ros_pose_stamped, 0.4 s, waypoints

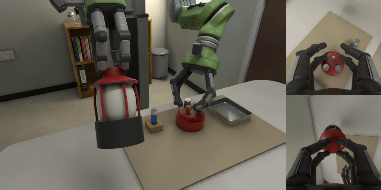R 636 -264 238, 53 -10 -85, -85 3 -53, 10, tips 20 -12 144, 18 14 145, -18 14 145, -18 -16 145. L 612 -65 92, 35 -51 -79, -83 -56 0, 34, tips 18 25 147, 18 -25 146, -18 -25 147, -18 25 147. Base. Camera 966 -344 372, -80 34 -50, 40 92 -2
right_pose: {position: {x: 0.6365, y: -0.2638, z: 0.2380}, orientation: {x: -0.659, y: 0.698, z: -0.224, w: 0.165}}
right_gripper: {position: 0.0104}
right_thumb: {thumb_x: 0.0202, thumb_y: -0.0120, thumb_z: 0.1439}
right_index: {index_x: 0.0184, index_y: 0.0144, index_z: 0.1445}
right_middle: {middle_x: -0.0184, middle_y: 0.0143, middle_z: 0.1449}
right_ring: {ring_x: -0.0184, ring_y: -0.0162, ring_z: 0.1452}
left_pose: {position: {x: 0.6120, y: -0.0654, z: 0.0921}, orientation: {x: 0.836, y: -0.441, z: 0.288, w: 0.154}}
left_gripper: {position: 0.0338}
left_thumb: {thumb_x: 0.0184, thumb_y: 0.0247, thumb_z: 0.1465}
left_index: {index_x: 0.0184, index_y: -0.0251, index_z: 0.1464}
left_middle: {middle_x: -0.0184, middle_y: -0.0251, middle_z: 0.1466}
left_ring: {ring_x: -0.0184, ring_y: 0.0252, ring_z: 0.1466}
base: {forward: 0.0000, left: 0.0000, turn_left: 0.000}

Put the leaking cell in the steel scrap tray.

right_pose: {position: {x: 0.6362, y: -0.2638, z: 0.2385}, orientation: {x: -0.659, y: 0.698, z: -0.225, w: 0.165}}
right_gripper: {position: 0.0000}
right_thumb: {thumb_x: 0.0182, thumb_y: 0.0077, thumb_z: 0.1335}
right_index: {index_x: 0.0184, index_y: -0.0186, index_z: 0.1245}
right_middle: {middle_x: -0.0184, middle_y: -0.0187, middle_z: 0.1247}
right_ring: {ring_x: -0.0184, ring_y: 0.0196, ring_z: 0.1242}
left_pose: {position: {x: 0.6120, y: -0.0653, z: 0.0839}, orientation: {x: 0.835, y: -0.442, z: 0.290, w: 0.151}}
left_gripper: {position: 0.0337}
left_thumb: {thumb_x: 0.0184, thumb_y: 0.0248, thumb_z: 0.1465}
left_index: {index_x: 0.0184, index_y: -0.0255, index_z: 0.1468}
left_middle: {middle_x: -0.0184, middle_y: -0.0247, middle_z: 0.1468}
left_ring: {ring_x: -0.0184, ring_y: 0.0252, ring_z: 0.1470}
base: {forward: 0.0001, left: -0.0001, turn_left: 0.000}
